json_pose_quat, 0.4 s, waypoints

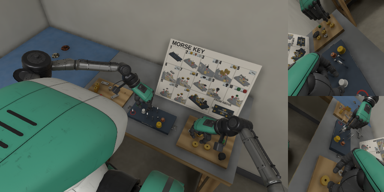R 431 -240 77, 0 0 -100, 23 97 0, 10, tips 16 29 124, 15 65 125, 6 43 74, -10 40 66, -21 39 59. L 490 42 52, 0 0 -100, 1 100 0, 12, tips 15 -28 124, 15 -66 125, 7 -44 65, -10 -42 59, -22 -41 53. Base. Camera -45 -220 849, 58 28 -77, 44 -90 1
{"right": {"position": [0.431, -0.240, 0.077], "rotation": [0.001, 0.117, 0.993, -0.001], "gripper": 0.010, "thumb": [0.016, 0.029, 0.124], "index": [0.015, 0.065, 0.125], "middle": [0.006, 0.043, 0.074], "ring": [-0.010, 0.040, 0.066], "little": [-0.021, 0.039, 0.059]}, "left": {"position": [0.490, 0.042, 0.052], "rotation": [0.001, 0.003, 1.000, 0.001], "gripper": 0.012, "thumb": [0.015, -0.028, 0.124], "index": [0.015, -0.066, 0.125], "middle": [0.007, -0.044, 0.065], "ring": [-0.010, -0.042, 0.059], "little": [-0.022, -0.041, 0.053]}, "base": [0.000, 0.000, 0.000]}

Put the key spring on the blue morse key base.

{"right": {"gripper": 0.011, "thumb": [0.015, 0.029, 0.124], "ring": [-0.010, 0.040, 0.065]}, "left": {"position": [0.488, 0.057, 0.106], "rotation": [0.006, -0.013, 1.000, 0.001], "gripper": 0.013, "thumb": [0.016, -0.027, 0.124], "index": [0.015, -0.067, 0.126], "middle": [0.007, -0.044, 0.071], "ring": [-0.010, -0.041, 0.065], "little": [-0.021, -0.040, 0.058]}}
